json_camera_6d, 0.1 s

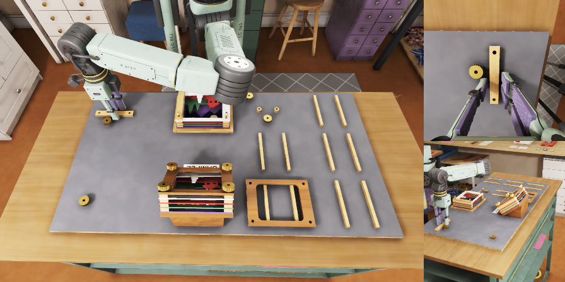R -300 -96 791, 2 53 85, 2 -85 53, 28. Base. Camera 1508, -2 -53 -85
{"arm": {"position": [-0.300, -0.096, 0.791], "rotation": [-1.000, -0.004, 0.026, 0.017, -0.851, 0.526], "gripper": 0.028}, "base": [0.000, 0.000, 0.000]}

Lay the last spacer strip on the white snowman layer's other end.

{"arm": {"position": [-0.300, -0.096, 0.791], "rotation": [-1.000, -0.004, 0.026, 0.017, -0.850, 0.526], "gripper": 0.012}, "base": [0.000, 0.000, 0.000]}
